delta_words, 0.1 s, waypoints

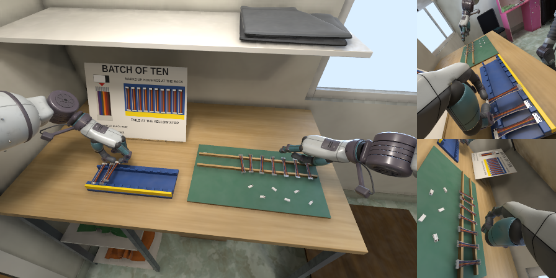R 335 544 437, 10 91 41, -80 -17 57, 0, tips 44 96 117, 40 136 149, 7 50 81. L -329 588 458, 8 99 -11, -100 9 4, 2, tips 24 -41 134, 28 -72 136, 9 -55 78. Base. Head 0 46. Camera 631, 0 72 70, 100 0 0

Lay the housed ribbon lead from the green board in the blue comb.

R right 0 tipaway 0t500500500i500501500m500500500 L down 6 away 2 tipaway 5 ccw 1 tipright 3 close 2t501495497i501506496m500500500 B500500500 E501500
